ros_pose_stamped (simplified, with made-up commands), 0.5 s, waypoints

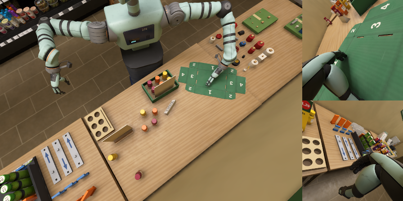R 317 -502 266, 1 1 -100, 82 -58 0, 45, tips 13 10 105, 18 68 106, 3 68 105. L 403 452 -3, 2 -1 -100, -60 80 -2, 81, tips 10 31 89, 18 -110 90, 3 -112 90. Base. Camera 770 -66 956, -33 3 -95, 26 96 -6
right_pose: {position: {x: 0.3168, y: -0.5016, z: 0.2656}, orientation: {x: -0.888, y: -0.460, z: -0.004, w: 0.001}}
right_gripper: {position: 0.0451}
right_thumb: {thumb_x: 0.0127, thumb_y: 0.0103, thumb_z: 0.1046}
right_index: {index_x: 0.0177, index_y: 0.0678, index_z: 0.1057}
right_middle: {middle_x: 0.0029, middle_y: 0.0683, middle_z: 0.1052}
left_pose: {position: {x: 0.4027, y: 0.4520, z: -0.0028}, orientation: {x: -0.314, y: 0.950, z: -0.006, w: 0.006}}
left_gripper: {position: 0.0806}
left_thumb: {thumb_x: 0.0100, thumb_y: 0.0313, thumb_z: 0.0886}
left_index: {index_x: 0.0179, index_y: -0.1101, index_z: 0.0896}
left_middle: {middle_x: 0.0027, middle_y: -0.1116, middle_z: 0.0897}
base: {forward: 0.0000, left: 0.0000, turn_left: 0.000}

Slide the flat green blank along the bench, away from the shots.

right_pose: {position: {x: 0.3169, y: -0.5013, z: 0.2657}, orientation: {x: -0.888, y: -0.460, z: -0.004, w: 0.001}}
right_gripper: {position: 0.0452}
right_thumb: {thumb_x: 0.0128, thumb_y: 0.0104, thumb_z: 0.1046}
right_index: {index_x: 0.0176, index_y: 0.0680, index_z: 0.1057}
right_middle: {middle_x: 0.0029, middle_y: 0.0684, middle_z: 0.1051}
left_pose: {position: {x: 0.3441, y: 0.4200, z: -0.0073}, orientation: {x: -0.266, y: 0.964, z: -0.011, w: 0.005}}
left_gripper: {position: 0.0802}
left_thumb: {thumb_x: 0.0154, thumb_y: 0.0314, thumb_z: 0.0896}
left_index: {index_x: 0.0179, index_y: -0.1107, index_z: 0.0900}
left_middle: {middle_x: 0.0037, middle_y: -0.1098, middle_z: 0.0917}
base: {forward: -0.0001, left: -0.0001, turn_left: 0.000}
